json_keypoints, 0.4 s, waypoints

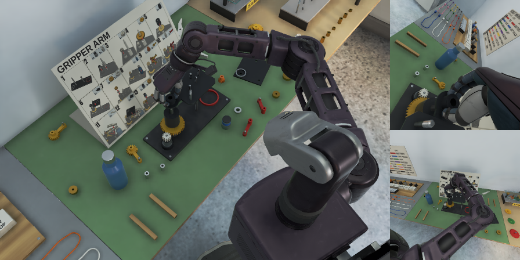R 521 4 193, 7 -4 -100, -9 99 -5, 20, tips 13 22 105, 20 54 105, 5 54 105, -8 36 47, -18 35 42. Base. Camera -52 250 1022, 46 -26 -85, -50 -87 0
{"arm": {"points": [512.6, 9.0, 312.8, 523.0, -15.8, 194.1, 519.4, 23.9, 192.2], "thumb": [12.8, 21.6, 104.7], "index": [20.5, 53.9, 105.4], "middle": [5.3, 54.3, 105.4], "ring": [-8.4, 35.8, 46.7], "little": [-18.1, 35.0, 42.4]}, "base": [0.0, 0.0, 0.000]}

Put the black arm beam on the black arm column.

{"arm": {"points": [513.0, 9.6, 308.8, 522.9, -8.3, 189.8, 520.6, 16.9, 188.6], "thumb": [15.5, 46.7, 95.7], "index": [18.2, 41.1, 101.3], "middle": [4.9, 43.5, 101.1], "ring": [-8.8, 35.2, 47.2], "little": [-17.8, 35.0, 42.4]}, "base": [-0.1, -0.1, 0.000]}
